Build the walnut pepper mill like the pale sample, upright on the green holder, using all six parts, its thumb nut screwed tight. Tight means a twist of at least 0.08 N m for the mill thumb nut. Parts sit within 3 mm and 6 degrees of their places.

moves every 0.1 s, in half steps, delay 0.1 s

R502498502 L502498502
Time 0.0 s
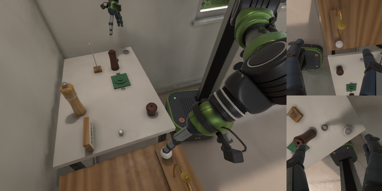C546 R454588484495600498527503596126t500425646i512574647m488574647e548532512 L531588289497600496401497490126t500575645i512426647m488426647e584534372

B499504504
R502498502 B496514514
B492527526
B488539537
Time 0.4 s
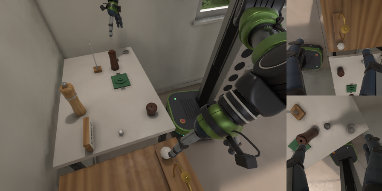C546 R455588477495600498525504597126t500425646i512574647m488574647e548532508 L537587284498600496401497488126t500575645i512426647m488426647e587534369

B485547545
B484551549
B485549548
B487543542
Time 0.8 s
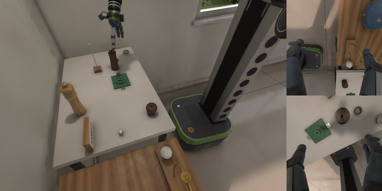C546 R464587434495600498512503599126t500425646i512574647m488574647e551532482 L571588254498600496403497474126t500575645i512426647m488426647e606534348

B489534533
B493521522
B497508509
hold
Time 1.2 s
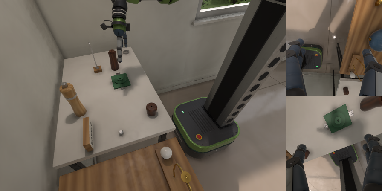C546 R472587409495600498503502600126t500425646i512574647m488574647e555532461 L595588239498600496406497466126t500575645i512426647m488426647e624534334

hold
hold
hold
hold
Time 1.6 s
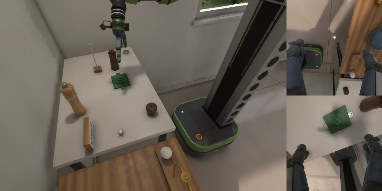C546 R471588410495600497503503600126t500425646i512574647m488574647e555532460 L593587240498600496406497466126t500575645i512426647m488426647e624534334

hold
hold
hold
hold
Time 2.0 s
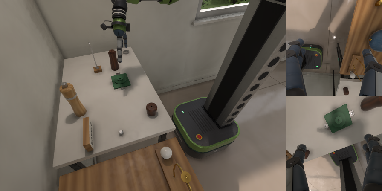C546 R472587409495600497503503600126t500425646i512574647m488574647e556532460 L594588239498600496406497466126t500575645i512426647m488426647e625534333

R501504503 L501502503
R502512501e498514499 L502512501e499512497
R504528500e498528499 L504528500e499528497
R504544502e498544499 L504544502e498544499
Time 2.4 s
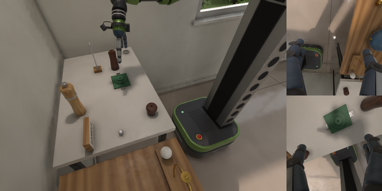C546 R471589410495600497503503600126t500425646i512574647m488574647e556532460 L594589240498600496406497466126t500575645i512426647m488426647e625534333

R501558503e498550499 L501556503e498550499
R501562503e496552498 L501560503e498554499
R501560503e496552498 L498560504e498554499
R501556503e498552499 L501556503e499554497
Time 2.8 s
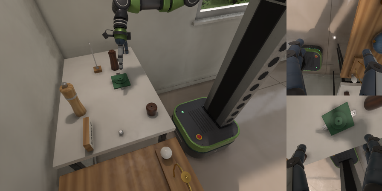C546 R471598410495600497503503600126t500425646i512574647m488574647e556540460 L594598239498600496406497466126t500575645i512426647m488426647e625542333

R501554503e498552499 L501552503e499554497
R501552503e498554499 L504550502e499554497
R501550503e498554499 L501550503e498554499
R501552503e498554499 L501552503e498554499
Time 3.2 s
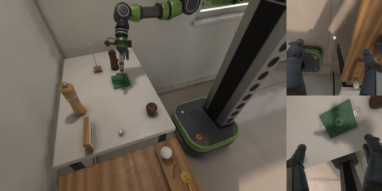C546 R471608410495600497503503600126t500425646i512574647m488574647e556549460 L594608239498600496406497466126t500575645i512426647m488426647e625551333

R501552503e498554499 L501552503e498554499
R501554503e498554499 L501552503e498554499
R501552503e498554499 L501552503e499554497
R502544501e498554499 L501544503e499554497
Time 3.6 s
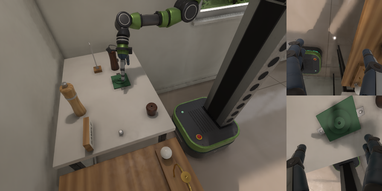C546 R471617410495600497503503600126t500425646i512574647m488574647e555558460 L594617240498600496406497466126t500575645i512426647m488426647e625560333

R502532501e498546499 L501532503e499546497
hold
hold
hold
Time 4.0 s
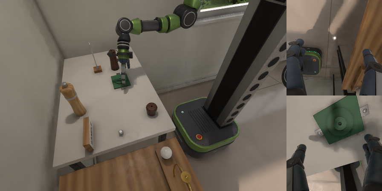C546 R471622410495600497503503600126t500425646i512574647m488574647e556566460 L594622240498600496406497466126t500575645i512426647m488426647e625568333

hold
R503480523500498511500t500506500i500494500m500494500 L487488540495512498500t500494500i500506500m500506500
R507460544500496524500t500512500i500488500m500488500 L471478577488524497500t500488500i500512500m500512500
R507440569502492536500t500511500i500489500m500489500 L461470610485534495500t500488500i500512500m500512500
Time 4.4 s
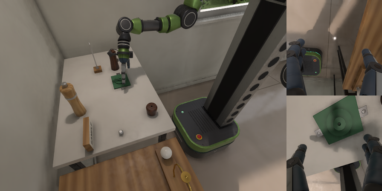C546 R471620411492600497502503600124t500429646i512570647m488570647e556566461 L593621242499600495405497469124t500572646i512430647m488430647e625569334

R509428585501490544500t500511499i500490499m500490499 L458464621484538497500t500489500i500511500m500511500
R503416599499488552500t500511500i500489500m500489500 L453462632482542496500t500489500i500511500m500511500
R498410610499488558500t500511500i500489500m500489500 L446462640481546498500t500489500i500511500m500511500
R486406618498486565500t500512500i500488500m500488500 L440464648480548500500t500489500i500511500m500511500
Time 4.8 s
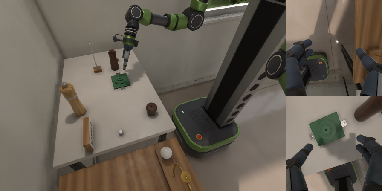C546 R471606427463593495495503600091t500445646i512554647m488554647e573573469 L584615265498599483400497495091t500555646i512447647m488447647e626575357

R472408623499486567500t500511500i500489500m500489500 L437462654480548500500t500489500i500511500m500511500
R450420624496486568500t500511500i500489500m500489500 L436464657480550502500t500489500i500511500m500511500
R428434621495488566500t500512500i500488500m500488500 L436464657479550504500t500489500i500511500m500511500
R403452613492488564500t500512500i500488500m500488500 L433466654480548506500t500496500i500503500m500503500
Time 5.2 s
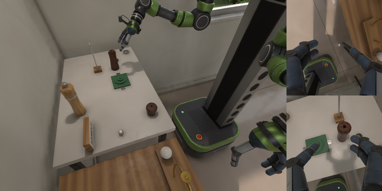C546 R463592447432572489486502599064t500459646i512540647m488540647e582575475 L573609290492596472403498523065t500542646i512459647m488459647e633576376

R386466601491488561500t500512500i500488500m500488500 L431470653482546507500t500485497i500512498m500512498
R377474586490486563500t500512500i500488500m500488500 L427472652483546508500t500497499i500502499m500502499
R380476574489486565500t500512500i500488500m500488500 L425476651483546508500t500485497i500512498m500512498
R390476563486486566500t500513500i500487500m500487500 L422480649484544511500t500504501i500498501m500498501
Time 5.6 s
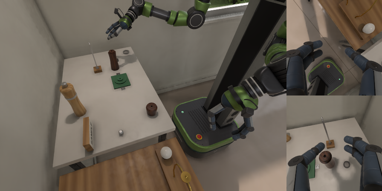C546 R446587460415548480478502597039t500472646i512528647m488528647e576574477 L562604312482592466411499545050t500533644i512466646m488466646e642574385

R402476553485488563500t500505499i500496499m500496499 L419484646486542511500
R418478543487490555500t500515494i500488496m500488496 L412492643488538512500
R434480532488492547500t500504499i500497499m500497499 L405498638491534511500
R457486518493494532500t500513495i500490497m500490497 L396508634492530509500
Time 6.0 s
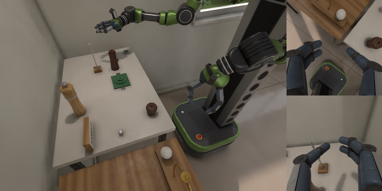C546 R428582469405511470470501595011t500487643i512515645m488515645e559569483 L546602339468587463425500566054t500536645i512465647m488465647e654572381

Rt500496503i500501502m500501502 L391514629493528510500
Rt500503500i500497500m500497500 L389516630493528510500
Rt500493503i500504502m500504502 L389514629495528511500
L390512631495528511500
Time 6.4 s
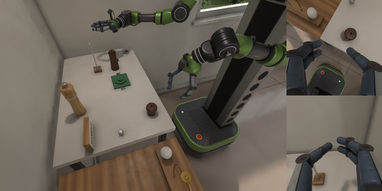C546 R425581470405504468468500595009t500488644i512514645m488514645e555567485 L528604360458584465436500577055t500537645i512465647m488465647e647574372

L392510632494530513500
L391508634494532513500
L393506635494534513500
L395502635494534513500
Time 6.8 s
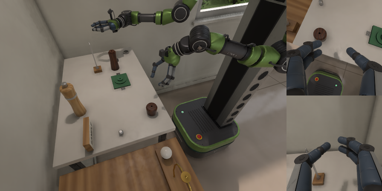C546 R425581470405504468468500595016t500483645i512516646m488516646e555567485 L509605382447579470450500587055t500537645i512464647m488464647e632576370

L397500636494536515500
L398500634495536515500
L398498634495536515500
L398496634497538516500
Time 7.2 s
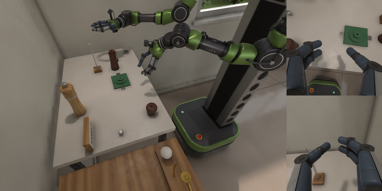C546 R425582470405504468468500595016t500483645i512516646m488516646e556567485 L494605401437574477466500594055t500537645i512464647m488464647e620575373

L400496635497538516500
L404496630499536517500
L408494626500536515500
L416494612500532515500
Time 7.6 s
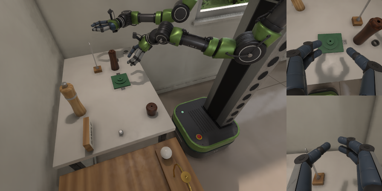C546 R425582470405504468468500595016t500483645i512516646m488516646e556567485 L478605424427568490486501599055t500537645i512464647m488464647e604572380

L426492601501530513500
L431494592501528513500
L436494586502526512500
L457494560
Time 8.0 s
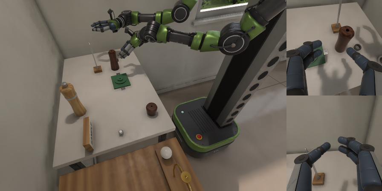C546 R425582470405504468468500595016t500483645i512516646m488516646e556567485 L463604443421562504505501600055t500537645i512464647m488464647e586563389

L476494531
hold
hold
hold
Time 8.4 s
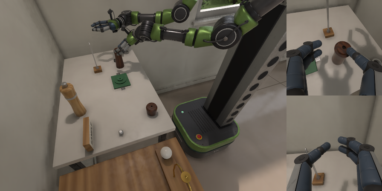C546 R425581470405504468468500595016t500483645i512516646m488516646e556567485 L460604447421560507509500600055t500537645i512464647m488464647e582560391

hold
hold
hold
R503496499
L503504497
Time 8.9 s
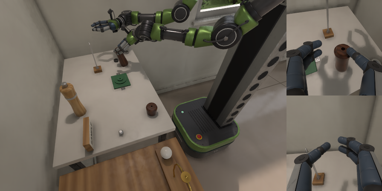C546 R425581470405504468468500595016t500483645i512516646m488516646e556567485 L460603447420560507509500600055t500537645i512464647m488464647e582560391

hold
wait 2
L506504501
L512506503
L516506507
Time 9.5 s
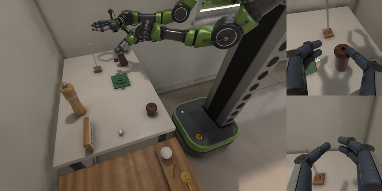C546 R425581470405504468468500595016t500483645i512516646m488516646e556567485 L460603448420560507509499600055t500537645i512464647m488464647e583560391

L520506509
L521508511
L523508512
L523508512
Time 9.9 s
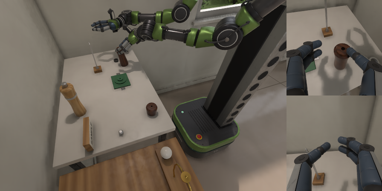C546 R425581470405504468468500595016t500483645i512516646m488516646e556567485 L463603449420560507509499600055t500537645i512464647m488464647e584561392

L521508511
L519508511t500499501
L519508511
L522504510
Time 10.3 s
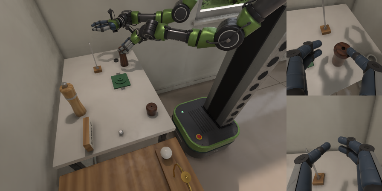C546 R425581470405504468468500595016t500483645i512516646m488516646e556567485 L466604452420560507509499600055t500537646i512464647m488464647e587563392

L526498511
L532496516498502499500
L539496521
L540498524
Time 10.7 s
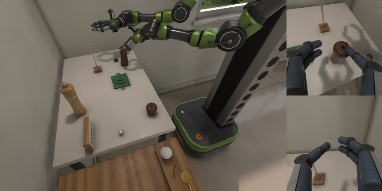C546 R425581470405504468468500595016t500483645i512516646m488516646e556567485 L469604454420560507509500600054t500536646i512464647m488464647e589564392

L537498520t500501500
L523498512t500501499
hold
hold
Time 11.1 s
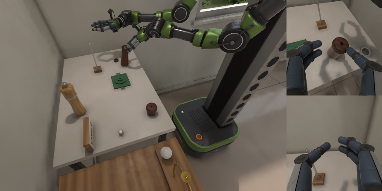C546 R425581470405504468468500595016t500483645i512516646m488516646e556567485 L475604457421560508510500600055t500537646i512464647m488464647e593565392

hold
hold
hold
L505498498
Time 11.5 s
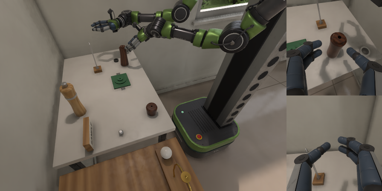C546 R425581470405504468468500595016t500483645i512516646m488516646e556567485 L475604457421560508510500600055t500537645i512464647m488464647e593566392

L505496498
hold
R503498497
hold
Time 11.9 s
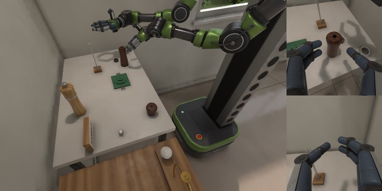C546 R425581470405504468468500595016t500483645i512516646m488516646e556567485 L476604457421561508510500600055t500537645i512464647m488464647e593566392

hold
hold
L490510498
L478522501
L464534502
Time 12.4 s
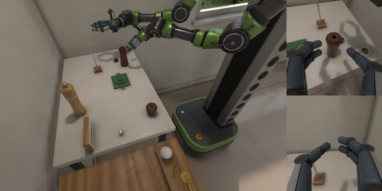C546 R425581470405504468468500595016t500483645i512516646m488516646e556567484 L475604457421560508510500600055t500537645i512464647m488464647e593566392

L457540503
L460538502
L467530501
L481518498
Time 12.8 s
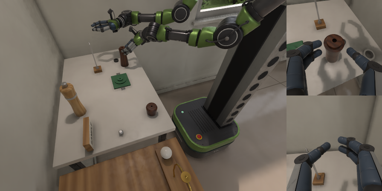C546 R425581470405504468468500595016t500483645i512516646m488516646e556567484 L468612458421560507510500600055t500537645i512464647m488464647e584560396

hold
hold
hold
hold
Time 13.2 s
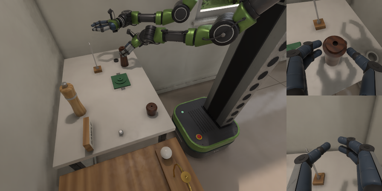C546 R425581470405504468468500595016t500483645i512516646m488516646e556567484 L466613458421560508510500600055t500537645i512464647m488464647e583559396

Lt500492500i500509500m500509500
Lt500488500i500512500m500512500
L503498499t500488500i500512500m500512500
Lt500497499i500503499m500502499
Lt500492498i500507498m500506498
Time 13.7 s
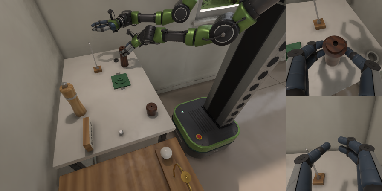C546 R425581470405504468468500595016t500483645i512516646m488516646e556567484 L466613458421560508510500600040t500529646i512472647m488473647e583559396

Lt500484495i500513496m500511496
Lt500481494i500515496m500514496
Lt500480494i500517495m500515496
R504506495 L502492496t500481494
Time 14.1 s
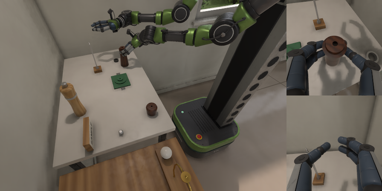C546 R425581470405504468468500595016t500483645i512516646m488516646e556567484 L466613458421561508510500600038t500528645i512472647m488473646e582559396

R506518485 L504480491
R508540473 L504470471
R508558458 L507464444
R509574445 L508460412
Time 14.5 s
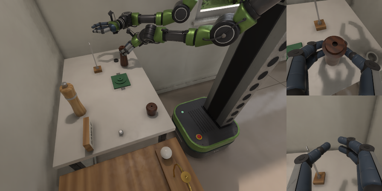C546 R425584468405504468468500595016t500483645i512516646m488516646e556567484 L466611457421561508510500600037t500528645i512472646m488473646e584560395

R510584432 L510458387
R517582427 L509458373
R524570425 L510458367
R530554430 L509456364499504502500
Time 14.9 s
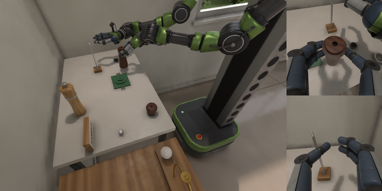C546 R427599457405503468468500595016t500483645i512516646m488516646e555567480 L467604437421561508510500600037t500528645i512472646m488473646e591567384

R532540437 L507454363499510502500
R526524455 L505452365500512500500
R518512473 L505450365500512500500
R509504489 L502448366500512500500
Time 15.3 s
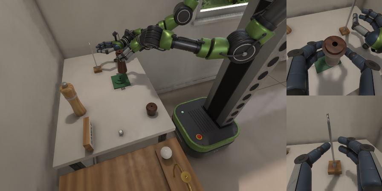C546 R431606447405504468468500595016t500483645i512516646m488516646e558568477 L468597415421560512515500599037t500528645i512472646m488473646e595569376

L502450366500510500500
L501452372500508500500
L501454383500506500500
L503460399
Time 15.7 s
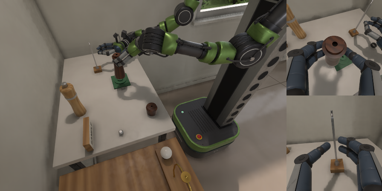C546 R432606446405504468468500595016t500483645i512516646m488516646e558568477 L468590396422560516520500598037t500528645i512472646m488473646e594569370

L502464411500504500500
L503472434
L502482460
hold
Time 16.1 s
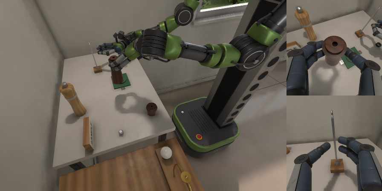C546 R432606446405504468468500595016t500483645i512516646m488516646e558568477 L468584381422560518523500597037t500528645i512472646m488473646e591568365

hold
hold
hold
R492498494
R478498490499502502500
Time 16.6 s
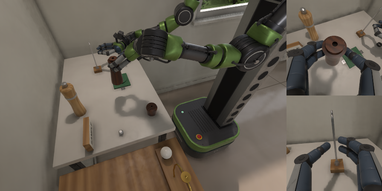C546 R432606446405504468468500595016t500483645i512516646m488516646e558568477 L468583378422560518523500597037t500528645i512472646m488473646e591567364

R464496487
R460498487
R462498488
R470498489
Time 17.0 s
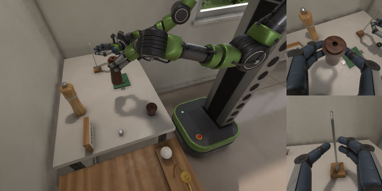C546 R427606445405503469469500595016t500483645i512516646m488516646e552565477 L468583378422560518523500597037t500528645i512472646m488473646e591567364

R482498492
hold
hold
hold
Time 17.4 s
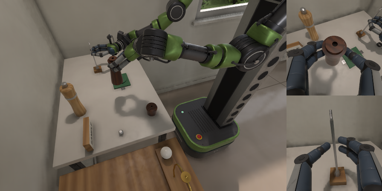C546 R422607443405503469469500595016t500483645i512516646m488516646e545562476 L468583378422560518523500597037t500528645i512472646m488473646e591567364

hold
Rt500504500i500496500m500496500
hold
Rt500504500i500495500m500495500
Rt500504500i500495500m500495500
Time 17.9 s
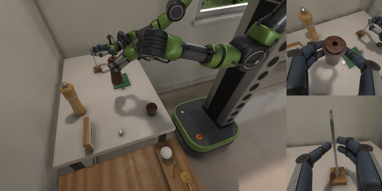C546 R422607443405503469469500595010t500486645i512513646m488513646e545562476 L468583378422560518523500597037t500528645i512472646m488473646e591567364

Rt500504500i500495500m500495500
Rt500504500i500495500m500495500
Rt500499500i500495500m500498500
Rt500506497i500495498m500495498
